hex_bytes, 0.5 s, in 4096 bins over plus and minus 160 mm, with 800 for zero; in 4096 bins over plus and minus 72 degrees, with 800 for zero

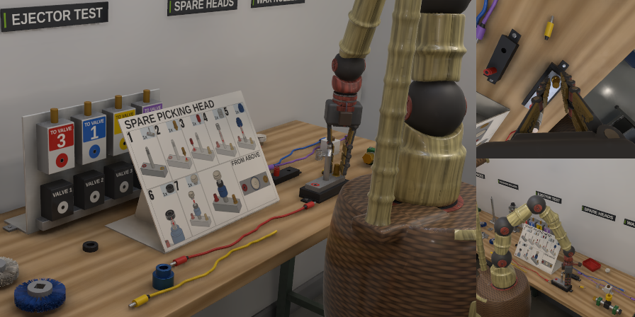R 308 626 1776, 0 100 1, 100 0 2, 24. Base. Camera 692, 2 33 94, 100 -6 0

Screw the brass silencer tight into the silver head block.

8018037FE7F77FAB25ED8800800800
